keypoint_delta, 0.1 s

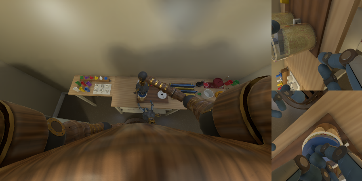R 70 934 367, 4 98 -18, -5 19 98, 0, tips 0 33 118, 9 0 179, 0 -4 160, -18 0 182. L 110 1024 225, -17 64 75, 79 54 -28, 97, tips 0 17 179, 100 0 179, 0 -100 179, -17 0 179. Camera 1131, 0 92 40, 100 0 0

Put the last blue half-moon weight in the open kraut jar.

R499506501502499499502500499t500502504i488500494m500487489r511500495 L500500500t500500500i501500500m500499500r500500500
